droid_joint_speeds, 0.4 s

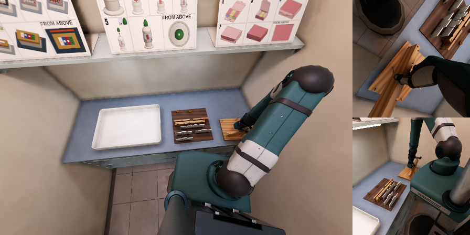R joints 26 48 122 -10 -124, 453 -235 148, 30 -71 -64, 10 69 -72, 0, tips 51 36 120, 21 42 116, 5 36 70. Torso joints 870. Base. Camera 4 184 964, 47 9 -88, 18 -98 0

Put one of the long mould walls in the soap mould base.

[0.00, 0.04, -0.01, -0.02, 0.00, 1.00, 0.000, 0.000, 0.000, 0.000, 0.000, 0.000, 0.000, 0.000, 0.000, 0.000, 0.000, 0.000, 0.000]
